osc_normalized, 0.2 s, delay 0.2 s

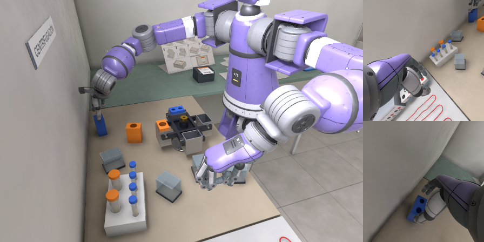R 563 -319 109, 18 -2 -98, -15 -99 0, 72, tips 15 3 124, 24 90 126, 6 91 125, -10 40 66. L 467 370 252, 0 0 -100, -86 50 0, 33, tips 15 -22 124, 24 -70 125, 6 -71 125, -10 -41 66. Base. Camera 733 610 657, -46 -68 -56, -83 56 0

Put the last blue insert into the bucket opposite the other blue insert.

[-0.001, -0.002, -0.070, 0.000, 0.000, 0.000, -0.46, -0.001, 0.007, 0.000, 0.000, -0.013, 0.001, 0.002, -0.021, 0.000, 0.000, 0.000, 0.000, 0.000, 0.000, 0.000, 0.000, 0.000, 0.000, 0.30, 0.000, 0.000, 0.000, 0.000, 0.000, 0.000, 0.000, 0.000, 0.000, 0.000, 0.000, 0.000, 0.000, 0.000, 0.000]
